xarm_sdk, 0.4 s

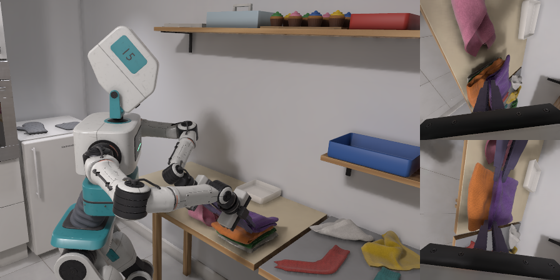R 562 -228 873, 50 45 -73, 52 52 68, 12. L 475 -127 873, 73 11 -67, 53 52 67, 7. Base. Camera 311 -1323 1514, 8 96 -28, 100 -8 4
right.set_servo_cartesian([561.8, -228.0, 873.5, 137.3, 1.3, 133.4])
right.set_gripper_position(77)
left.set_servo_cartesian([474.6, -127.4, 873.2, 134.9, 18.6, 116.3])
left.set_gripper_position(48)
base.move(0.0, 0.0, 0.0)

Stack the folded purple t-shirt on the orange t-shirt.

right.set_servo_cartesian([560.1, -229.5, 877.2, 137.3, 1.3, 132.9])
right.set_gripper_position(228)
left.set_servo_cartesian([471.8, -127.8, 876.0, 135.1, 19.0, 115.9])
left.set_gripper_position(214)
